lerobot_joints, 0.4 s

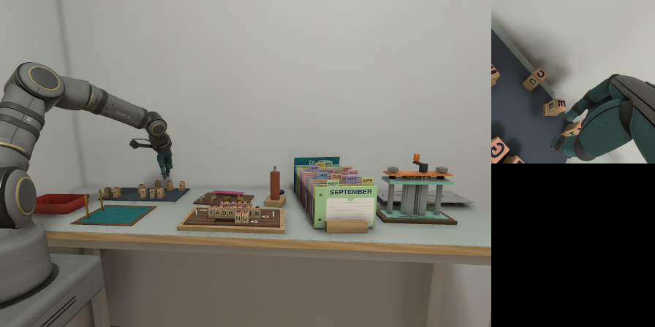R joints -24 37 -48 88 60 40 -54, 603 -66 79, 0 -1 -100, 100 8 0, 12, tips 12 22 105, 13 57 105, 5 36 62. Torso joints 441. Base. Camera -308 -474 292, 98 12 -18, 12 -99 -2
{"j1.pos": -23.9, "j2.pos": 37.3, "j3.pos": -48.4, "j4.pos": 88.1, "j5.pos": 60.3, "j6.pos": 40.5, "j7.pos": -53.5, "grip.pos": 15, "thumb_x.pos": 12.3, "thumb_y.pos": 21.6, "thumb_z.pos": 104.7, "index_x.pos": 13.2, "index_y.pos": 56.7, "index_z.pos": 105.1, "middle_x.pos": 4.8, "middle_y.pos": 36.1, "middle_z.pos": 61.9, "t1.pos": 441.1, "forward.pos": 0.0, "left.pos": 0.0, "turn_left.pos": 0.0}

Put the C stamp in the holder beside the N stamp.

{"j1.pos": -25.6, "j2.pos": 48.5, "j3.pos": -47.2, "j4.pos": 72.6, "j5.pos": 59.3, "j6.pos": 41.7, "j7.pos": -40.9, "grip.pos": 15, "thumb_x.pos": 12.6, "thumb_y.pos": 22.1, "thumb_z.pos": 104.7, "index_x.pos": 13.1, "index_y.pos": 55.7, "index_z.pos": 105.1, "middle_x.pos": 4.7, "middle_y.pos": 36.2, "middle_z.pos": 62.1, "t1.pos": 440.9, "forward.pos": -0.1, "left.pos": -0.1, "turn_left.pos": 0.0}
